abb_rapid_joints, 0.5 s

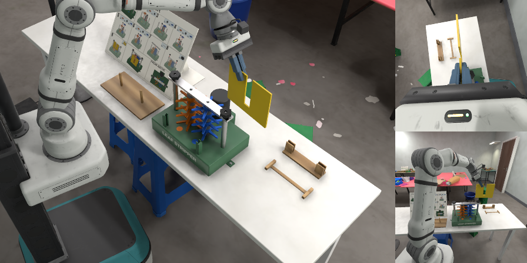R joints 20 14 85 -31 66 -111, 553 -297 378, 9 -54 -84, -99 -16 -1, 3. Torso joints 431. Base. Camera -46 -1087 1252, 33 57 -75, 87 -49 1
MoveAbsJ [20.5,13.8,85.1,-31.1,66.2,-110.8], vmax, fine, tool0;
g_MoveTo 3.5;
Set_torso [430.8];
Set_base [0.0,0.0,0.0];

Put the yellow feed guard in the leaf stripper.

MoveAbsJ [13.7,-3.6,111.8,-34.4,62.4,-99.5], vmax, fine, tool0;
g_MoveTo 0.0;
Set_base [0.1,0.0,0.0];
